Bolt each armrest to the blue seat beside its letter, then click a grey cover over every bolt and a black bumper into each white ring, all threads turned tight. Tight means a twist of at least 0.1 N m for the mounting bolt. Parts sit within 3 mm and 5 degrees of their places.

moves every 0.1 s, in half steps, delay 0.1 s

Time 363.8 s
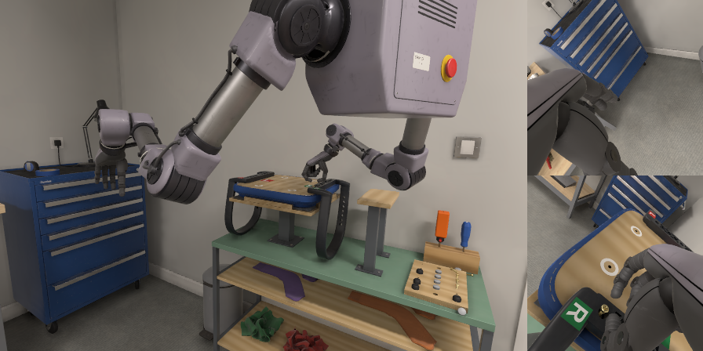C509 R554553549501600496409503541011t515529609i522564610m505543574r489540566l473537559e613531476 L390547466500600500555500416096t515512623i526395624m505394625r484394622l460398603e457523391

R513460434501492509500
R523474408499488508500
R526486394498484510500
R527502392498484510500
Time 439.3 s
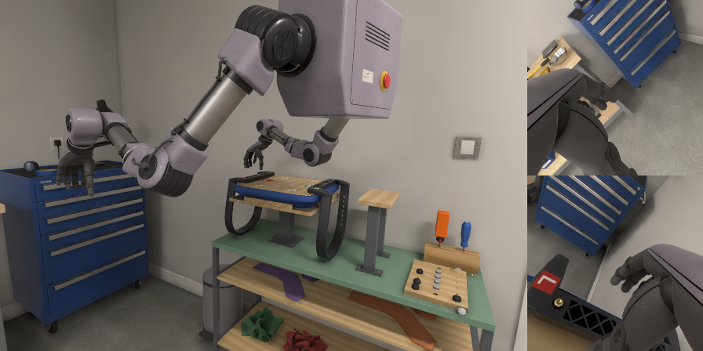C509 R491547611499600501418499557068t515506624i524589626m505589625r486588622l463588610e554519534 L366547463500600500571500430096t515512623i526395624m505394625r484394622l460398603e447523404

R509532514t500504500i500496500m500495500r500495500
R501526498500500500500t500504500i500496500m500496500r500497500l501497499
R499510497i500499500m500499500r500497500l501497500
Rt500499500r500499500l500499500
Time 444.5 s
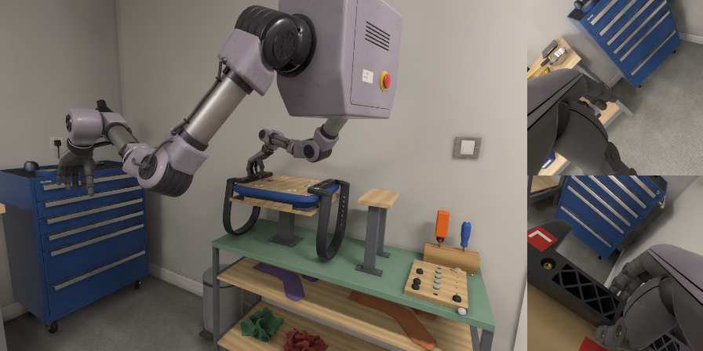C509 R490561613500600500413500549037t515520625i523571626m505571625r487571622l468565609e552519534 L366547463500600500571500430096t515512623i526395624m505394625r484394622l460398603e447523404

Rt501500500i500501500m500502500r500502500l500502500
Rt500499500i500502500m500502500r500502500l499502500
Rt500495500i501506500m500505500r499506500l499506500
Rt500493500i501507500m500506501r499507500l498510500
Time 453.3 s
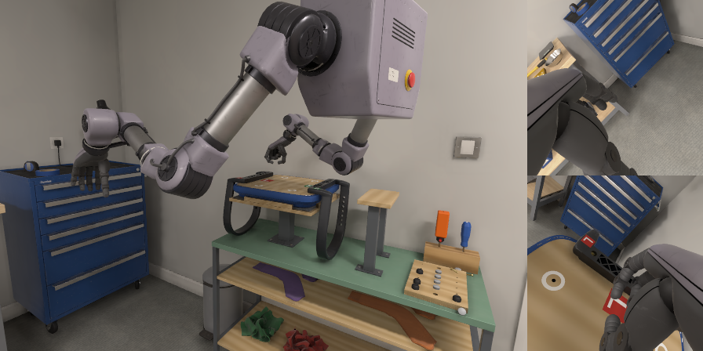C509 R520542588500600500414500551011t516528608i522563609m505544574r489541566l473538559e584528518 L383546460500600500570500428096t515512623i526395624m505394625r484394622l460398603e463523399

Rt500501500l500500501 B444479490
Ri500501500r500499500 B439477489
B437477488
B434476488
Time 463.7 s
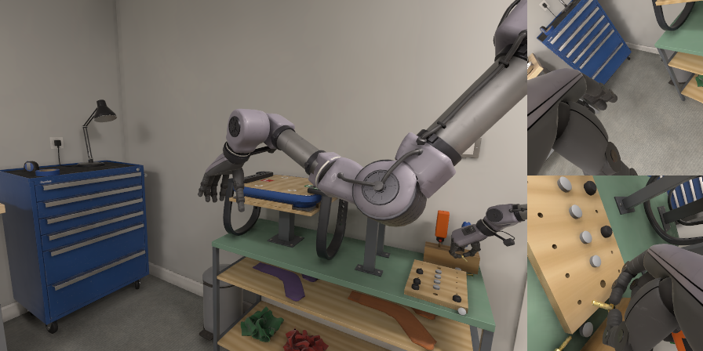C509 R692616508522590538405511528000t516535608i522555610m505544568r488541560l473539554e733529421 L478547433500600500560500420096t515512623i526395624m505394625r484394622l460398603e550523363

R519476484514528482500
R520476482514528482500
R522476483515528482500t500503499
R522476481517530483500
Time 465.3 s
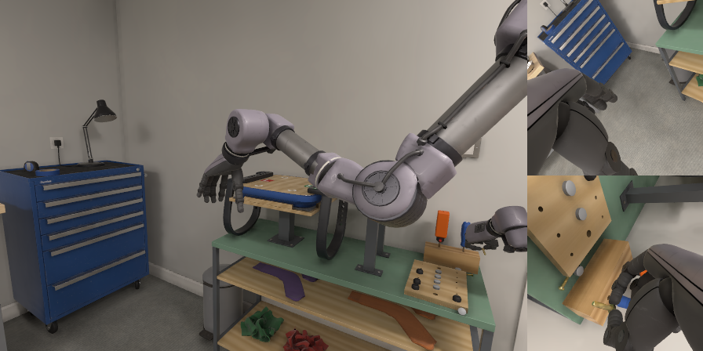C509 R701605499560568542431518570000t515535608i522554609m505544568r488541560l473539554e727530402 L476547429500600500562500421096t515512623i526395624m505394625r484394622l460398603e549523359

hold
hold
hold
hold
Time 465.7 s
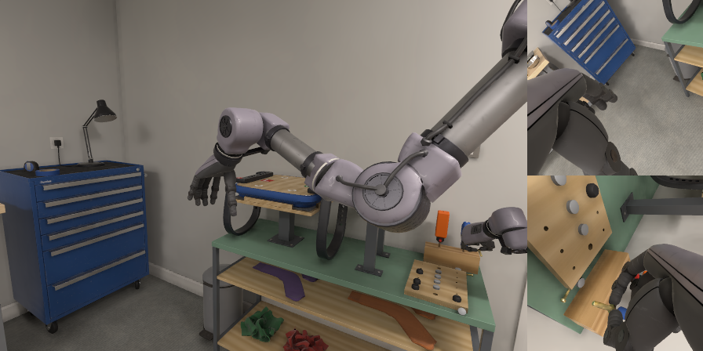C509 R698605498560568543430518569000t515535608i522554609m505544568r488541560l473539554e725530401 L474547425500600500563500422096t515512623i526395624m505394625r484394622l460398603e548523356

hold
hold
hold
hold
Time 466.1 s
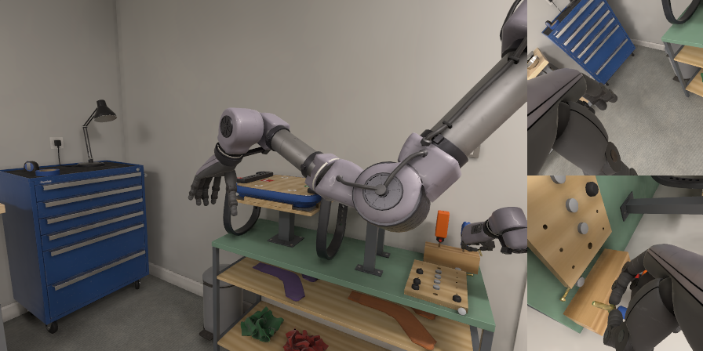C509 R698605497560568543430518569000t515535608i522554609m505544568r488541560l473539554e725530401 L474547425500600500563500422096t515512623i526395624m505394625r484394622l460398603e548523356

hold
R500506500e500506500 L500506500e500506500
R500520500e500520500 L500520500e500520500
R500536500e500536500 L500538500e500536500
R500550500e497546501 L500550500e502546501
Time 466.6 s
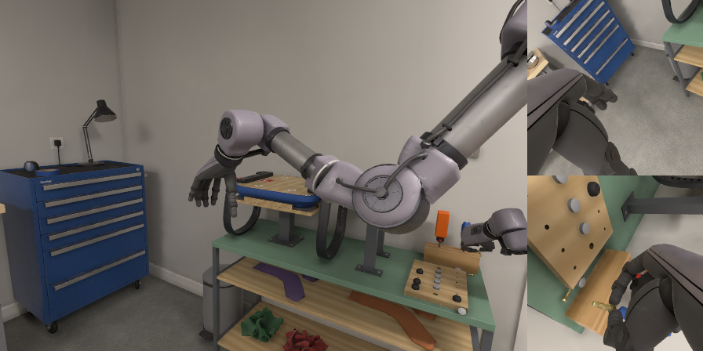C509 R698608497560568543430518569000t515535608i522554609m505544568r488541560l473539554e725534401 L474549425500600500563500422096t515512623i526395624m505394625r484394622l460398603e548527356

R500554500e497546503 L500554500e503546499
R500548500e497544501 L500548500e503544499
R500544500e500544500 L500546500e500544500
R500534500e503540497 L500532500e498540499
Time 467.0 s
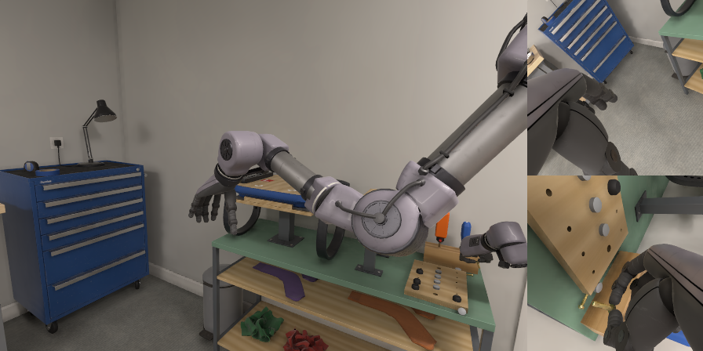C509 R698619497560568543430518569000t515535608i522554609m505544568r488541560l473539554e724543402 L474560424500600500563500422096t515512623i526395624m505394625r484394622l460398603e548537356

R500518500e506528496 L500518500e496530500
hold
R500500500
hold
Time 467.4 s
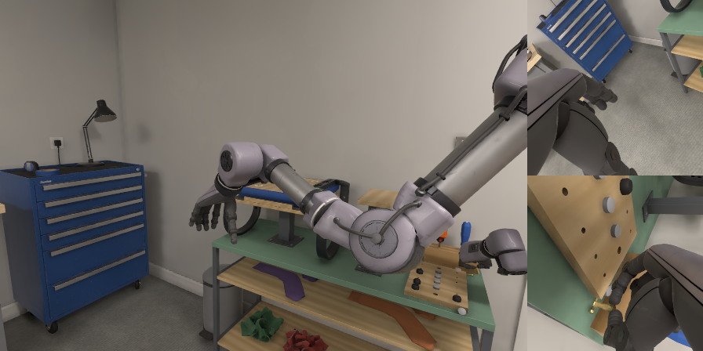C509 R698622497560568543430518569000t515535608i522554609m505544568r488541560l473539554e725547401 L474564424500600500563500422096t515512623i526395624m505394625r484394622l460398603e548540356

hold
R490500492503500503500
R477498481508498507500
R459496467513496511500
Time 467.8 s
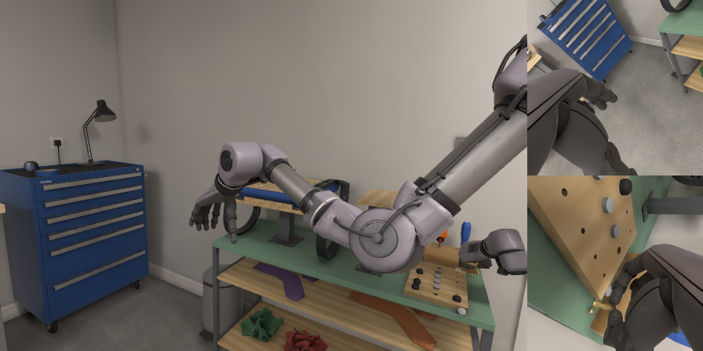C509 R696622497559568544430516569000t515535608i522554609m505544568r488541560l473539554e725547399 L474564425500600500563500422096t515512623i526395624m505394625r484394622l460398603e548540356

R446494458518492515500
R436494454520490516500
R435496451519488518500
R434500453518488520500
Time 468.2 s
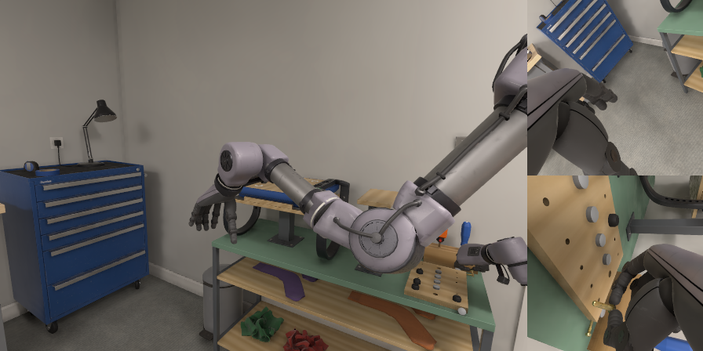C509 R684621488549567555425500566000t515535608i522554609m505544568r488541560l473539554e722546391 L474564424500600500563500422096t515512623i526395624m505394625r484394622l460398603e548540356

R433504457516488519500
R435512458514488518500
R442516462511488517500
R461524474508492514500
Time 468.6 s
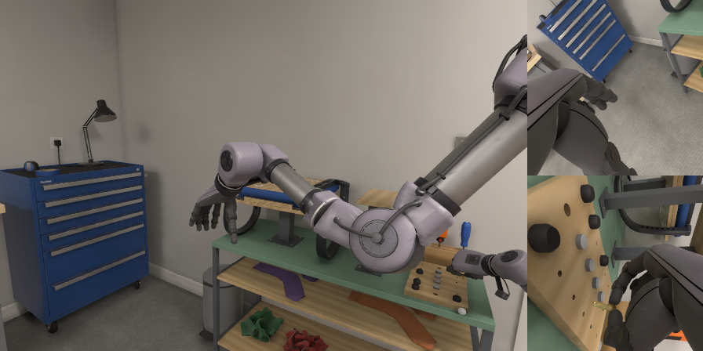C509 R670622479536566566421483559000t515535608i522554609m505544568r488541560l473539554e719546388 L474564424500600500563500422096t515512623i526395624m505394625r484394622l460398603e548540356

R480528490503494508500
R493520497
hold
Rt501503499i500498499
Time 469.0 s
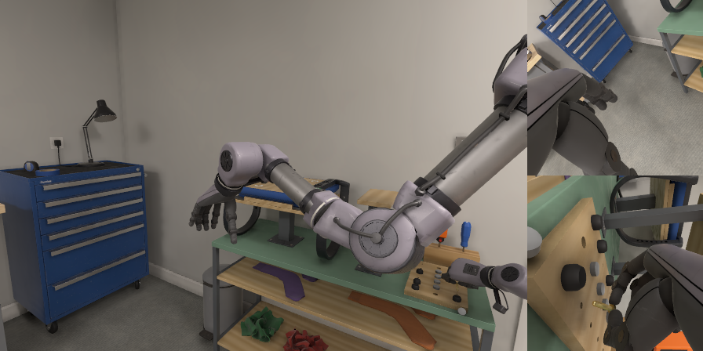C509 R666626477530566569420477556000t515535608i522554609m505544568r488541560l473539554e718547390 L474564425500600500563500422096t515512623i526395624m505394625r484394622l460398603e548540356

hold
hold
R500502500505500498500
R500502500510500495500
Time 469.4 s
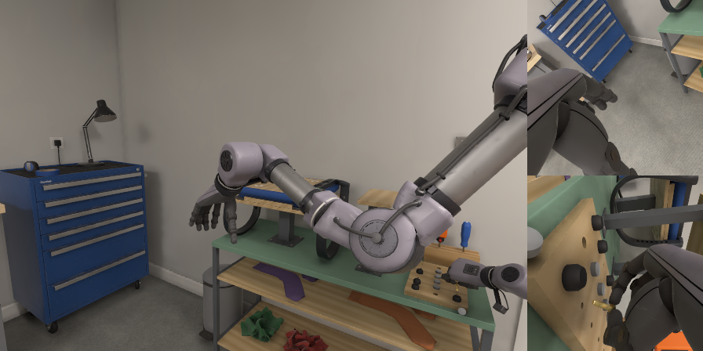C509 R666626477530566569420478556000t515535608i522554610m505544568r488541560l473539554e718547390 L474564425500600500563500422096t515512623i526395624m505394625r484394622l460398603e548540356

R499502497517500494500
R498502495523500490500
R496504494527500487500
R496504494528500487500
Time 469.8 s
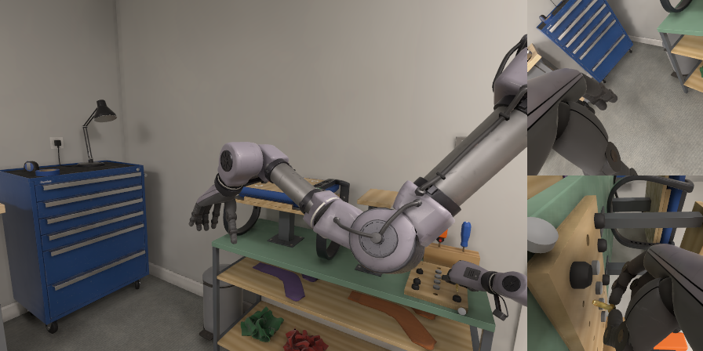C509 R666626476534553578419475553000t515535608i522554610m505544568r488541560l473539554e714549391 L474564424500600500563500422096t515512623i526395624m505394625r484394622l460398603e548540356

R498504495528500487500
R498504495529500486500
R498506495528502487500
R498504495526502489500
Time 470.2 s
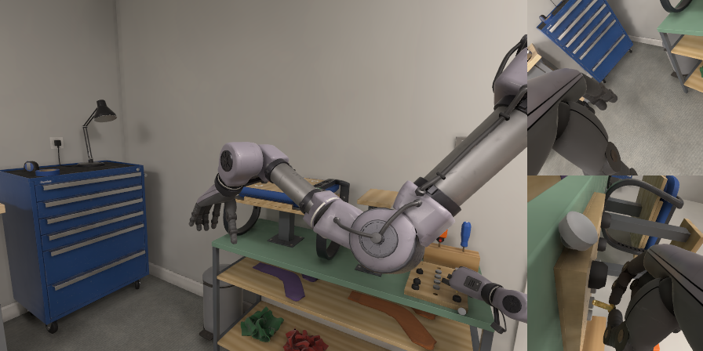C509 R666626475538532587416472547000t515535608i522554610m505544568r488541560l473539554e707552395 L474564424500600500563500422096t515512623i526395624m505394625r484394622l460398603e548540356

R497502497519500490500
R498502499513500494500
R500504500
R502508501503500499500
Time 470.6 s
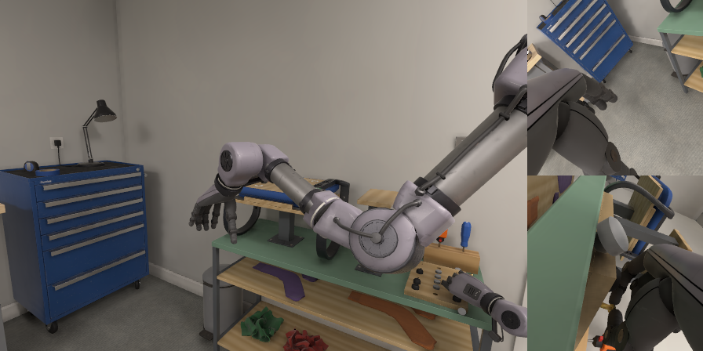C509 R665626475539519590415471543000t515535608i522554610m505544568r488541560l473539554e703554399 L474564424500600500563500422096t515512623i526395624m505394625r484394622l460398603e548540356

R502508501
R501508503
R500508500
R499508497503500499500
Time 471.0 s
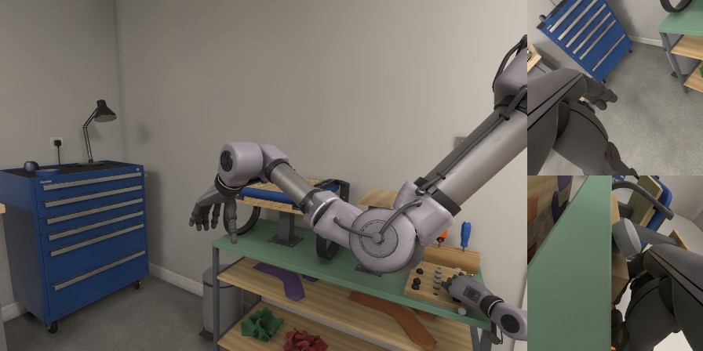C509 R665628475539518590415471543000t515535608i522554610m505544568r488541560l473539554e702555400 L474564424500600500563500422096t515512623i526395624m505394625r484394622l460398603e548540356

R498506495505500498500
R496506494506500496500
R498506495506500496500
R498506495505500498500t501502499
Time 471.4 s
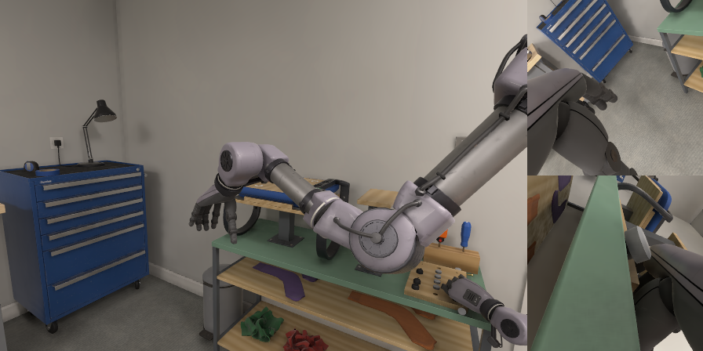C509 R665629474540514591414471542000t515535608i522554610m505544568r488541560l473539554e699556403 L474564424500600500563500422096t515512623i526395624m505394625r484394622l460398603e548540356

Rt500501500i500499500
Rt500499500i500501500
hold
Rt500499500i500501500
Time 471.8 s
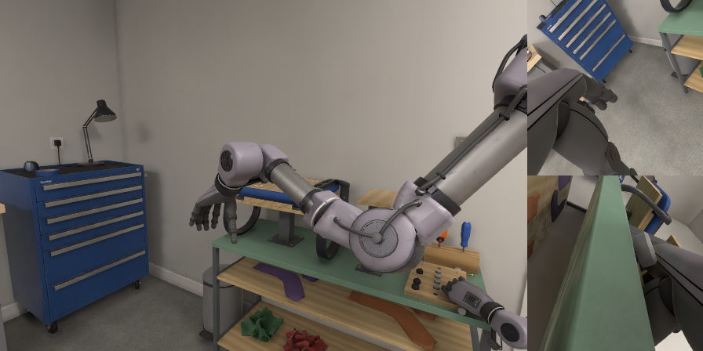C509 R665630474539512591414471541000t515535609i522555610m505544568r488541560l473539554e698556404 L474564425500600500563500422096t515512623i526395624m505394625r484394622l460398603e548540356

Rt500498500i500502500
Rt500496500i500504500
Rt501494500i501506500m500500502r500500502l500499502
Rt501494500m500500504r500499504l500499503
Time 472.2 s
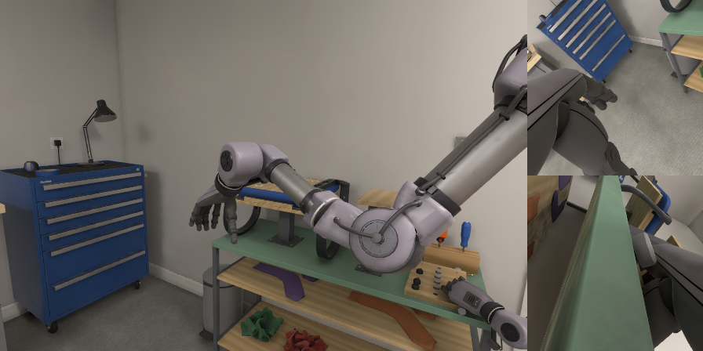C509 R665630474539513591414471541004t514532608i522558610m505544568r488541560l473539554e698556404 L474564425500600500563500422096t515512623i526395624m505394625r484394622l460398603e548540356

Rm500500505r500499505l500499504
Rt501498500m500500504
Rt500501500r500500502l500500502
Rr500500501
